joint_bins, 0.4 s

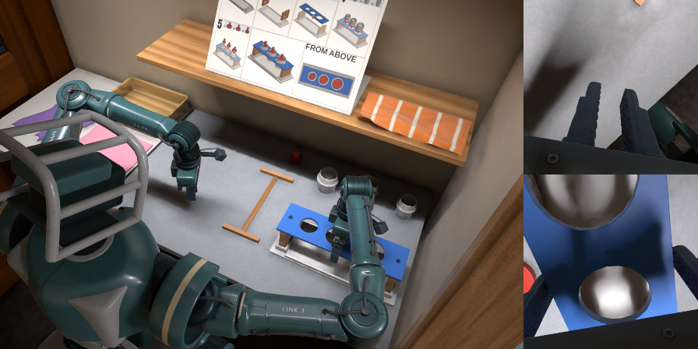R joints 106 74 -100 99 95 -95 -66, 431 -419 95, 0 -1 -100, -100 0 0, 110. L joints 111 17 -95 107 -70 86 24, 361 2 135, 0 0 -100, -90 -43 0, 20. Torso joints 297. Base. Camera -222 -481 1012, 62 29 -73, 45 -89 3

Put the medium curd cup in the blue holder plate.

136 122 137 120 137 115 132 255 128 128 128 128 128 128 128 47 128 128 128 128
